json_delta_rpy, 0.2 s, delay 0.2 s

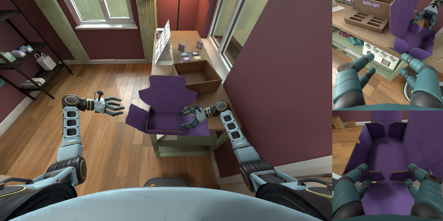R 477 -113 888, 5 81 -58, 100 -6 0, 83, tips 19 -49 131, 19 50 131, -19 46 131, -19 -46 132. L 528 277 952, 35 -77 -54, -87 -48 11, 56, tips 19 36 131, 19 -36 130, -19 -36 131, -19 36 131. Base. Head 0 54. Camera 124 1 1476, 58 0 -81, 0 -100 0

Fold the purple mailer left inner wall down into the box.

{"right": {"position": {"x": 0.1, "y": 0.4, "z": 0.0}, "grip": 0.74}, "left": {"position": {"x": 0.7, "y": -13.2, "z": -11.9}, "rotation": {"roll": -1.2, "pitch": -0.2, "yaw": -0.1}}}
